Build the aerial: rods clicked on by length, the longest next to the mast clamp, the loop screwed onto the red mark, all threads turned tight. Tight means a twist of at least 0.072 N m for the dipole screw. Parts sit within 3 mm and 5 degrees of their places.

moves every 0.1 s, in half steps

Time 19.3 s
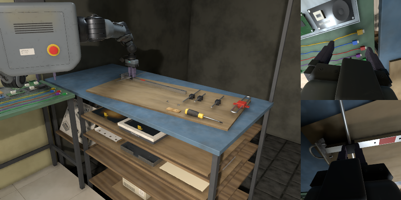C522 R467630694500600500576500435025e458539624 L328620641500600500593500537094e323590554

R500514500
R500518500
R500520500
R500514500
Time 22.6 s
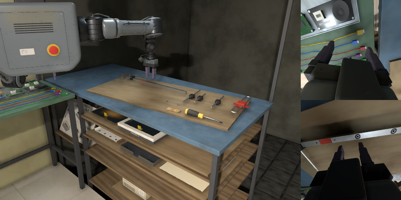C522 R504622658500600500578500438045e506530591 L328620641500600500593500537094e323590554

R573500425500498500500
R573500425
R574500426500498500500
R574500426e525500431
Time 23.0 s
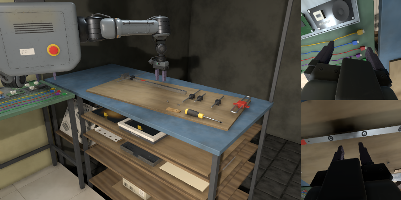C522 R521622642500600500579500439045e515528575 L328620641500600500593500537094e323590554

R573500425497498500500e520504435
R573500425499498502500
R574500426500498500500
R574500426
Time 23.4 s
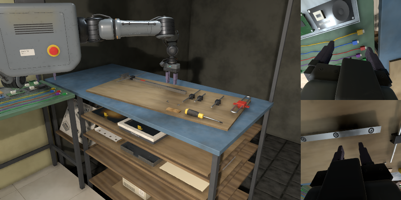C522 R538622625500600500580500440045e520528560 L328620641500600500593500537094e323590554

R574498426500498500500e508472453
R574498426
R574498426500498500500
R572500426
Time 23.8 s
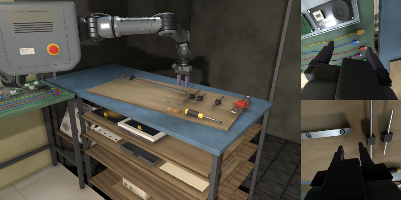C522 R554622609499600500581501442045e521524551 L328620641500600500593500537094e323589554

R570500428498498499500
R555500444
R538500464
R519500482
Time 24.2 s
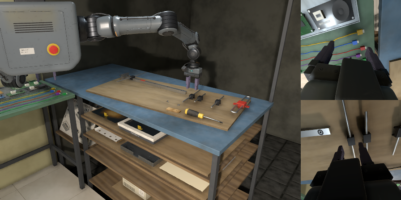C522 R565622599500600500582500442045e521522547 L328620641500600500593500537094e323590554

hold
hold
hold
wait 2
R499514502500498500500
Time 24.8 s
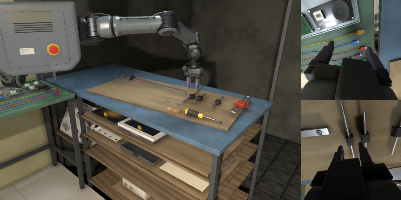C522 R565622598500600499582500442045e521522547 L328620641500600500593500537094e323589554

R498528503
R498540503
R498544503
R499536502501500498500
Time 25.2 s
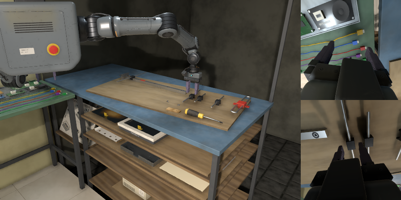C522 R565630598500600499582500443045e521525550 L328620641500600500593500537094e323590554

R500524500
hold
R500502500
R500500500
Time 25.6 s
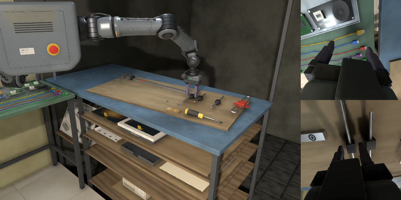C522 R565633598500600500582500443045e521526551 L328620641500600500593500537094e323589554

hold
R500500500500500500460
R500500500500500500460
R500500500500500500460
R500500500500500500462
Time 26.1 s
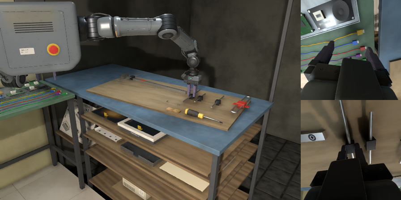C522 R565633598500600500582500443025e521526550 L328620641500600500593500537094e323589554

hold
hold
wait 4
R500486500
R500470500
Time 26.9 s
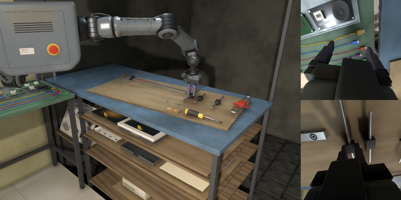C522 R565631598500600500582500443025e521525550 L328620641500600500593500537094e323590554

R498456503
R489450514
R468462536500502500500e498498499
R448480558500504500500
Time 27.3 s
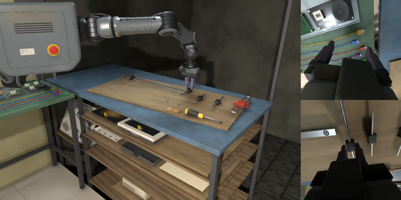C522 R560622604501600500581500442022e521523547 L328621641500600500593500537094e323590554

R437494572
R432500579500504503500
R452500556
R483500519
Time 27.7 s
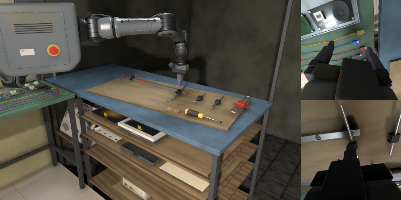C522 R548621617500600500580500440000e521524555 L327620641500600500593500537094e323590554

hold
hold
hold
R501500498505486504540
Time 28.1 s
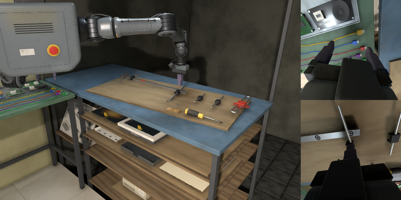C522 R548621617499600501581501442000e521524555 L328620641500600500593500537094e323590554

R502502494510470507540
R504504488516450512540
R504504488523434515540
R505504486529428515540
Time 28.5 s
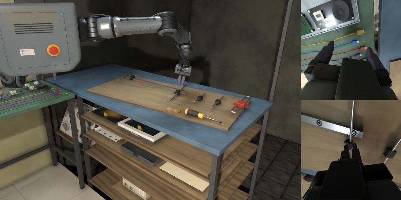C522 R549622615489599510595513473012e521523550 L328620641500600500593500537094e323590554

R504502485531428512530
R505502484535430507500
R505502486539430505500
R505502486542432502500
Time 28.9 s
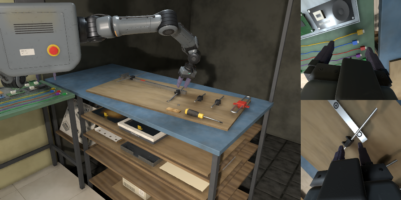C522 R550623611470592527591518538042e521521545 L328620641500600500593500537094e323590554

R505502486546432500500
R504502485547436498500
R504500485546442495500
R504500488539454495500
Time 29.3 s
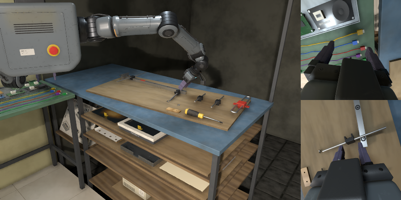C522 R551623608456580540563496578042e522523543 L328620641500600500593500537094e323590554

R503500492526470495500
R501500498514484498500
hold
R500500500
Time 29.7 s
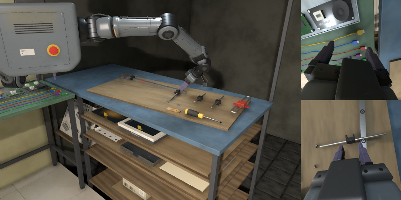C522 R551623608452577543554487583042e522525543 L328620641500600500593500537094e323590554

hold
hold
R496506505
R491514508502500501500
R486522512
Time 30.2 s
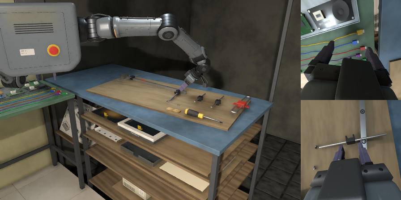C522 R551624608452576543554487583042e522526543 L328620641500600500593500537094e323590554

R483526515502500501500
R482528517
R485524513503502500500
R490516510
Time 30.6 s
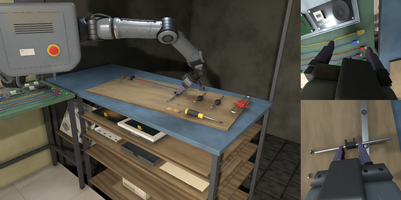C522 R547630612452575544554486583042e522530544 L328620641500600500593500537094e323590554

R495510504500500500500
hold
hold
R500500500
hold
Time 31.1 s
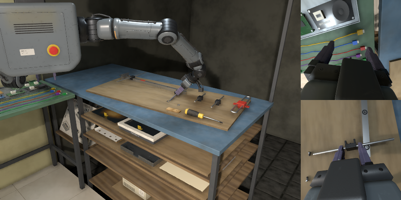C522 R546631612452575544554486583042e522531544 L328620641500600500593500537094e323590554

R500500500500500500460
R500500500500500500460
R500500500500500500460
hold
R500500500500500500468
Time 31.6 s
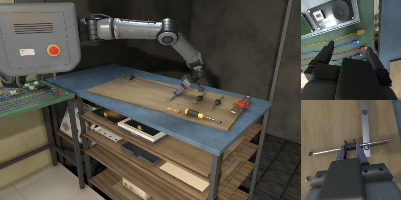C522 R546631612452575544554486583031e522531544 L328620641500600500593500537094e323590554

hold
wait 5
R500488500
R498474499498500499500
R488470493490502487500
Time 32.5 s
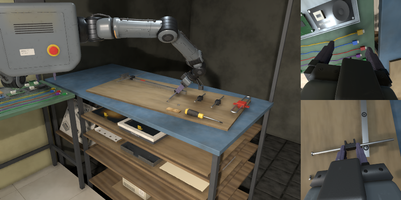C522 R546628612453577543555487583031e522528543 L328620641500600500593500537094e323590554

R474472488479502474500e497434468
R456484481467502457500e492426474
R442498473457502444500e490428490
R436502468452502438500e491444518
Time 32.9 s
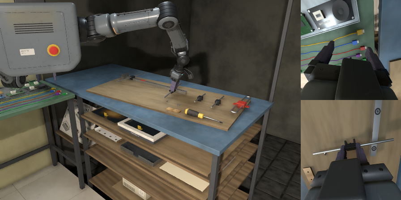C522 R535625607486597520552490585031e520513537 L328620641500600500593500537094e323590554

R436500468450502437500e495470552
R437498467449502438500e499500583
R439496468451502439500
R448500475459502448500
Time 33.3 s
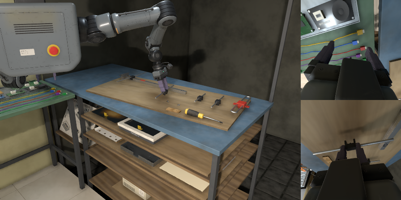C522 R522624600532594485549497587031e519511554 L328620641500600500593500537094e323590554

R459506481466500459500e484556616
R475520486478502476500e481544587
R489534491490502490500e488536549
R497532498
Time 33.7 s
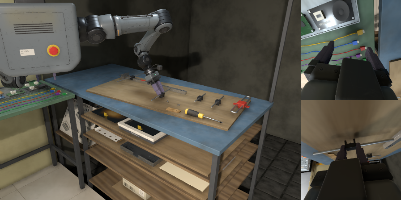C522 R518629597546585473550500587031e516521571 L328620641500600500593500537094e323590554

R497524500
R500514500
hold
hold
R498502499500500500514
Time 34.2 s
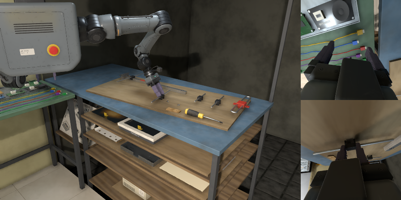C522 R518631597546585474550500587031e516523573 L328620641500600500593500537094e323590554

hold
hold
hold
hold
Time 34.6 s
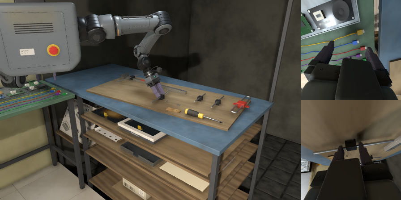C522 R517631597546585474550500587045e516523573 L328620641500600500593500537094e323590554

hold
hold
hold
R498490503
R495480504499498502500
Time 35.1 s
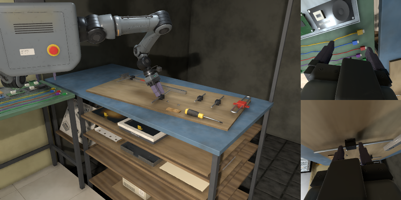C522 R517630598546585474549500587045e516523573 L328620641500600500593500537094e323590554

R494474505495488509500
R495472504492474517500e501456486
R499480502489456527500e497436480
R503490500487444533500
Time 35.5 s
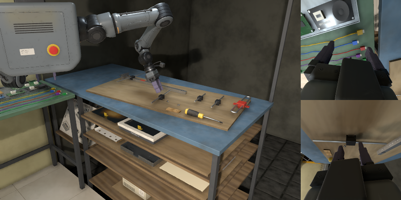C522 R516625598540589477531511595045e516514569 L328620641500600500593500537094e323590554

R503494500489438534500
R503494500492436534500
R503494500493434532500
R504492498496434532500
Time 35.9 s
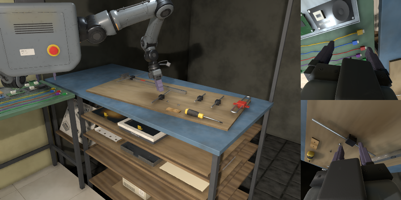C522 R517624598523596487472519594045e515502562 L328620641500600500593500537094e323590554

R504492498497434530500
R504492498501432528500
R503492500505432526500e494470465
R503492500507436523500
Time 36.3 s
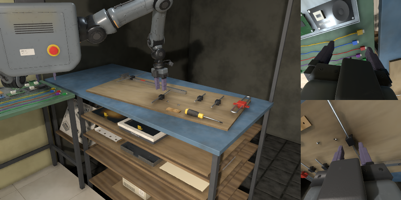C522 R518622598507600496427507568045e514494555 L328620641500600500593500537094e323590554

R501494498507450518500
R501496498504466511500
R500498500502484504500
R500500500502496501500
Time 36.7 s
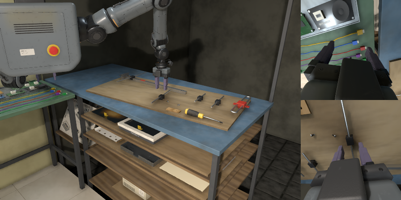C522 R518621598500600500414500550045e513491552 L328620641500600500593500537094e323590554

hold
hold
R501514498
R502528497500498500500
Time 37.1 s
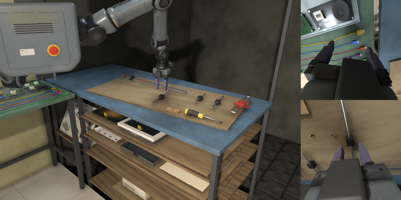C522 R518624597500600500414500550045e513492553 L328620641500600500593500537094e323590554

R501540496
R502546497500498500500
R502538497
R500524500
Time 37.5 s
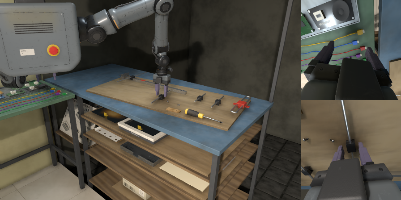C522 R518632597500600500413500549045e515498556 L328620641500600500593500537094e323590554

R500512500
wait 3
R500500500500500500460
R500500500500500500460
R500500500500500500460
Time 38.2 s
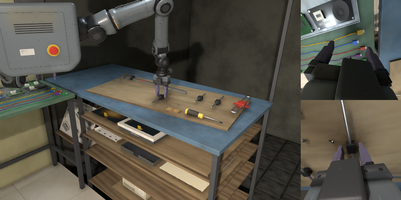C522 R518633597500600500413500549045e515499557 L328620641500600500593500537094e323590554

hold
R500500500500500500464
hold
hold
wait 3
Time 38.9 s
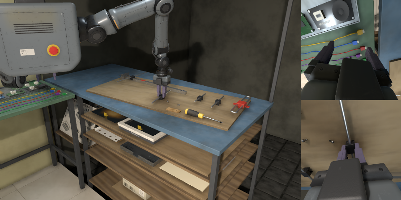C522 R518633597500600500413500549025e515499557 L328620641500600500593500537094e323590554

R500488500
R499472502
R499456504
R499450512500502500500
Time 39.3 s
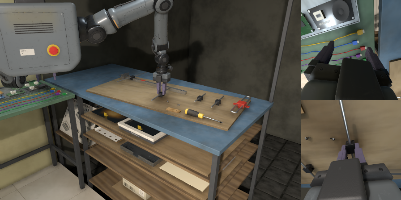C522 R518627597500600500413500549025e514495555 L328620641500600500593500537094e323590554

R498460539499504502500
R497478566499506502500
R494492586500508500500e510540536
R494498596498510499500e511554544
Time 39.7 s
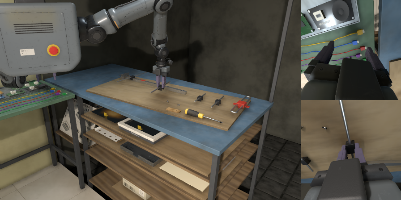C522 R517621610500600500415500553025e514497558 L328620641500600500593500537094e323590554

R494500599498510499500
R494500599500508500500
R494500599501508498500
R496502600501508498500
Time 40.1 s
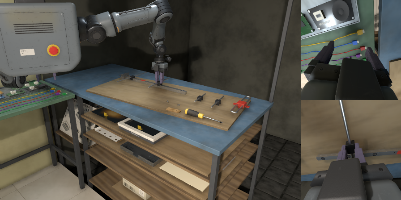C522 R516621629500600499419500558025e515511570 L328620641500600500593500537094e323590554

R497502599501510498500
R498500592501510498500
R496500570500506500500
R496502548498504499500
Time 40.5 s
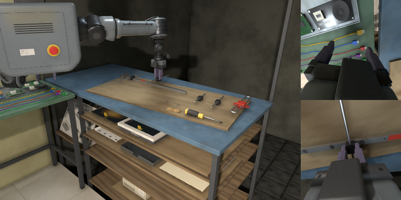C522 R515621652499600500423500564025e512532582 L328620641500600500593500537094e323590554

R497500523
R500500507
R503500500
hold
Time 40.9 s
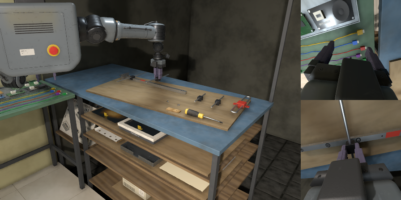C522 R515621655500600499424501565025e510536585 L328620641500600500593500537094e323590554

hold
hold
R491502508
R482504517
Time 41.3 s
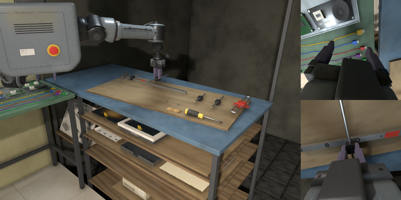C522 R514622655500600499424501565025e509537585 L328620641500600500593500537094e323590554

R476512522
R475522519502500501500
R484530511
R496534505
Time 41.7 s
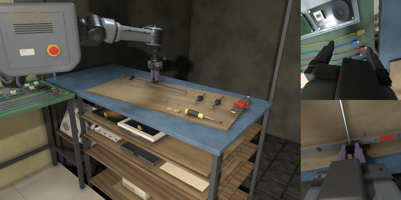C522 R510627659500600500424500564025e506542589 L328620641500600500593500537094e323590554

R500534503
R500528500
R500522500
R500520500
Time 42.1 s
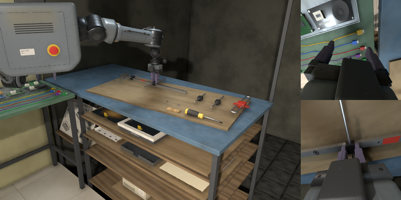C522 R510631659500600500424500565025e505544589 L328620641500600500593500537094e323590554

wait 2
R498512499
R498504499
R498498499
R498492499
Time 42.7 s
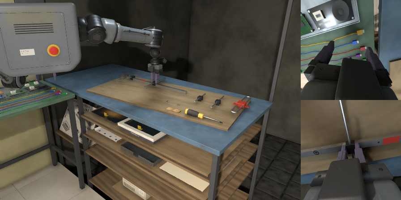C522 R510631659500600500424500565025e506544589 L328620641500600500593500537094e323590554

R500490500
hold
hold
hold
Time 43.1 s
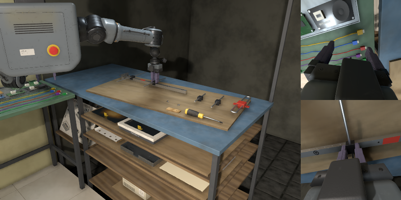C522 R510630659500600500424500565025e506544589 L328620641500600500593500537094e323590554

R499504502
R500512503
R500516503
R500518500
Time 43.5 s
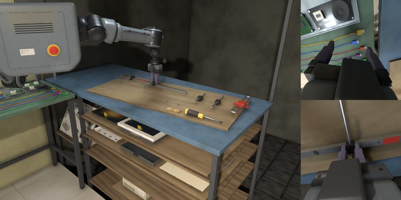C522 R510631659499600500424500564025e505544589 L328620641500600500593500537094e323590554

R500512500
R500506500
R500504500
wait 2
R500504500500500500520
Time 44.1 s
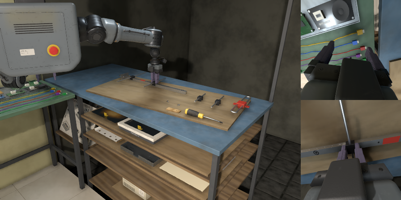C522 R510631659500600500424500564025e505544589 L328620641500600500593500537094e323590554

hold
hold
hold
hold
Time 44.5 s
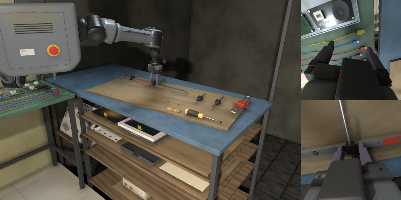C522 R510631659500600500424500564045e505544589 L328620641500600500593500537094e323590554

hold
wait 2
R500492500
R500482500
R500468500
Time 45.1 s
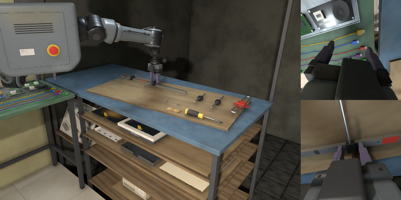C522 R510629659500600500424500565045e506543589 L328620641500600500593500537094e323590554

R500460500
R500466500
R500478500e503480502
R498490499
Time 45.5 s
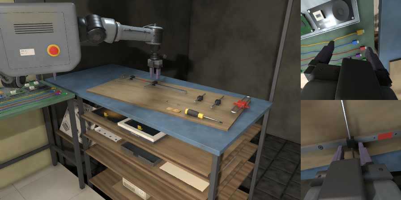C522 R510622659500600500424500565045e507540589 L328620641500600500593500537094e323590554

R500496500
hold
hold
B499500500
B494497500
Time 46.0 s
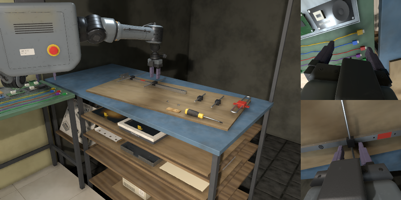C522 R510622659500600500424500565045e507539589 L328620641500600500593500537094e323590554

B484492499
B472486499
B462481499
B454477498
